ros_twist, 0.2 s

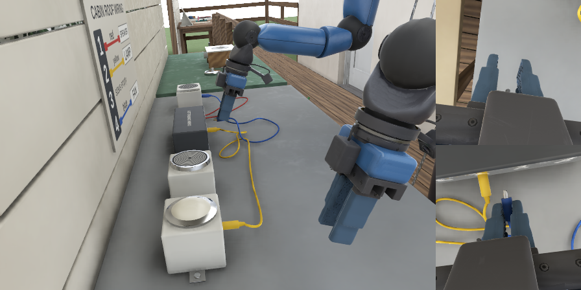R 526 -142 72, 34 2 -94, 4 -100 0, 11. L 429 421 98, 34 0 -94, 1 -100 0, 26. Base. Camera 590 772 383, -4 -91 -40, -99 8 -8

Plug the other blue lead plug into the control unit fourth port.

right_twist: {linear: {x: 0.002, y: -0.025, z: -0.029}, angular: {x: 0.01, y: 0.00, z: -0.07}}
right_gripper: {position: 0.000}
left_twist: {linear: {x: 0.000, y: 0.000, z: 0.000}, angular: {x: 0.00, y: 0.00, z: 0.00}}
left_gripper: {position: 0.026}
cmd_vel: {linear: {x: 0.000, y: 0.000}, angular: {z: 0.00}}
